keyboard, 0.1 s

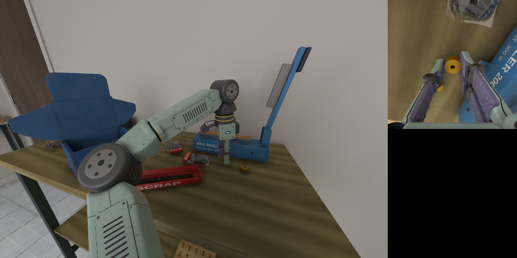R 121 272 431, 11 99 4, -2 -3 100, 24. Base. Camera 1386, 0 35 94, 100 0 0

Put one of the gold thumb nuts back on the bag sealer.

> a1 r15 w1 i2 q3 x8
